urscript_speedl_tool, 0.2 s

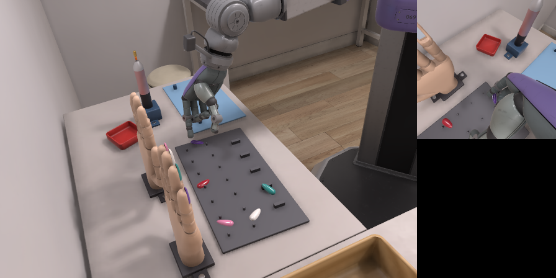R -63 447 608, 5 76 -65, -65 52 56, 43, tips 15 5 121, 15 90 122, 6 37 86, -8 32 78, -18 32 70. Base. Camera 1312, -7 61 79, 99 11 0

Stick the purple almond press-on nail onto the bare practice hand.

speedl(in_tool([-0.003, 0.000, 0.013, -0.42, -0.43, 0.38]), a=5)
rq_move(137)
set_thumb([0.000, 0.000, 0.000])
set_index([0.000, 0.000, 0.000])
set_middle([0.000, 0.000, 0.000])
set_ring([0.000, 0.000, 0.000])
set_little([0.000, 0.000, 0.000])
set_base([0.000, 0.000, 0.00])
